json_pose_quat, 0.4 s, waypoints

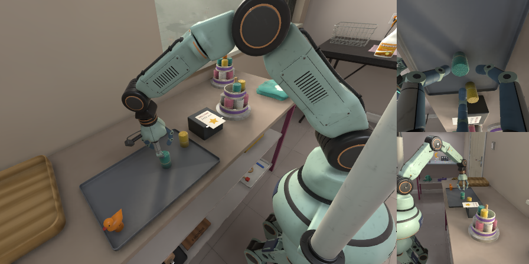R 479 274 110, 6 -14 -99, 84 -52 12, 56, tips 0 -36 146, 31 18 146, -31 18 146. Base. Camera 9 504 595, 56 -52 -64, -71 -71 -5
{"arm": {"position": [0.479, 0.274, 0.110], "rotation": [0.075, 0.873, 0.482, -0.007], "gripper": 0.056, "thumb": [0.000, -0.036, 0.146], "index": [0.031, 0.018, 0.146], "middle": [-0.031, 0.018, 0.146]}, "base": [0.000, 0.000, 0.000]}

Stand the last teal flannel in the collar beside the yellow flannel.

{"arm": {"position": [0.479, 0.274, 0.069], "rotation": [0.074, 0.873, 0.482, -0.006]}}
